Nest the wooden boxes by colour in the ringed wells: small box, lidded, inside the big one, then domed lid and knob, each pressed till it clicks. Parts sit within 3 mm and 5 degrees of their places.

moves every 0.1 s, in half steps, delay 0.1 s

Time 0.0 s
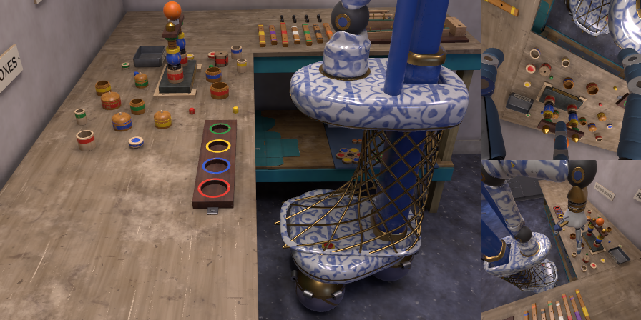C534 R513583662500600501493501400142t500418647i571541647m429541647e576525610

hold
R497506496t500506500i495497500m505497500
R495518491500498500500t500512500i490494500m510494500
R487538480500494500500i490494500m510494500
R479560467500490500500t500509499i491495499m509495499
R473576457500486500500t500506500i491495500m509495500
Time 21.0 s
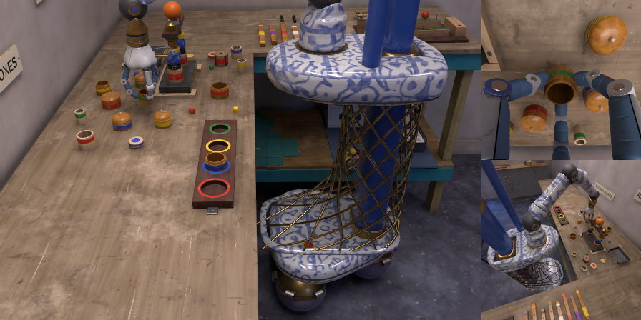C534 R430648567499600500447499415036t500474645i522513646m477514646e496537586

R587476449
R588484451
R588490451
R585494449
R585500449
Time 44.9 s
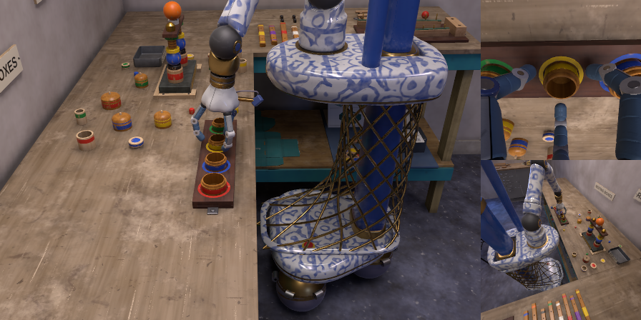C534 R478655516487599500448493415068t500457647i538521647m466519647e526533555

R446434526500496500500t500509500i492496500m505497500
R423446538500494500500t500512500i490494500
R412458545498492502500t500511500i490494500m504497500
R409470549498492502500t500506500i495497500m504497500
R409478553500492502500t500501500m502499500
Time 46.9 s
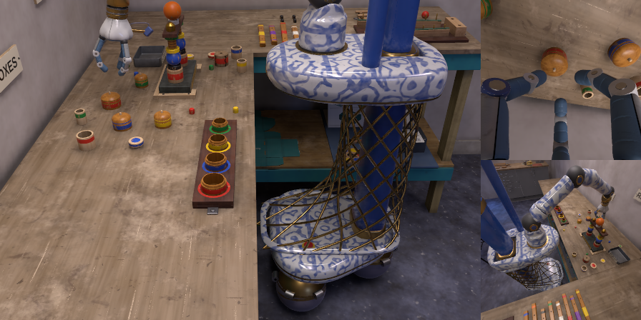C534 R401636589482598492477488403041t500471646i525514646m475514646e487543602

R468516606498490502500
R474516601498492504500
R480516603500492504500
R482518604500492502500
R487522606498492502500
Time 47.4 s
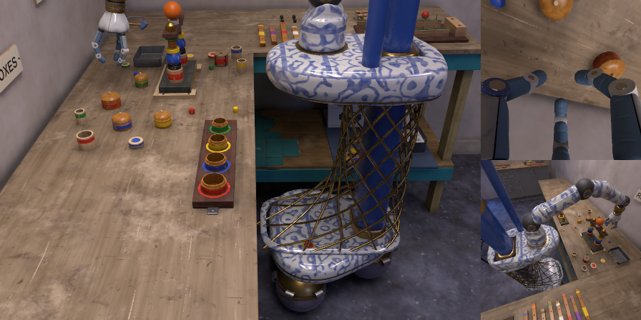C534 R393641618481597489487486402041t500471646i525514646m475514646e482552619

R491524607498492504500
R495526605500492504500
R498530601500492502500
R500534595500492502500
R502534580500494502500
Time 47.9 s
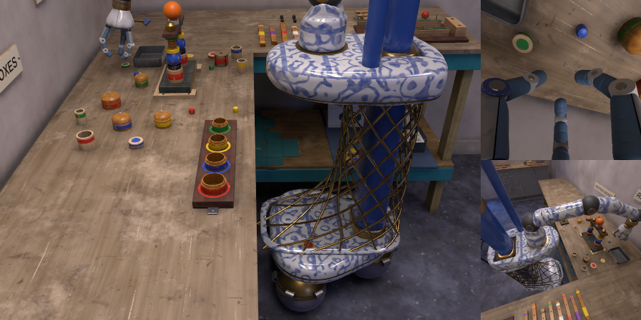C534 R391648647480597486495485401041t500471646i525514646m475514646e480567635

R503530552
R501526528500498502500
R499514510
R500504502
hold
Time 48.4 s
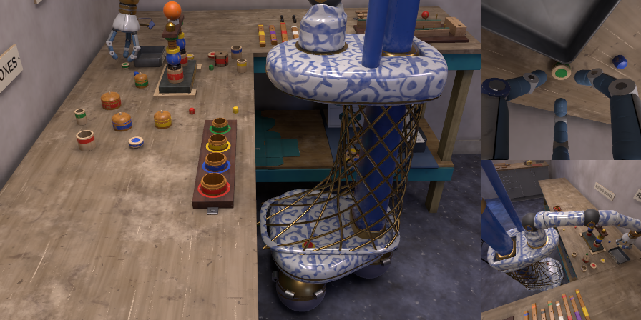C534 R392655660480597485499484401041t500471646i525514646m475514646e480579642

hold
R500512496
R499524494
R500528496
R500526500
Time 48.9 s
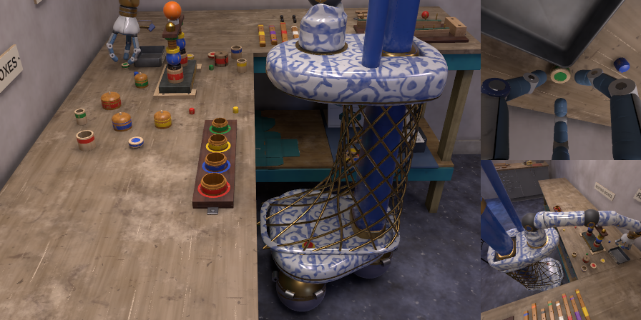C534 R392658659479597485498485401041t500471646i525514646m475514646e480579642

R500520500
R500514500
hold
hold
Rt500501501i498499501m502499501
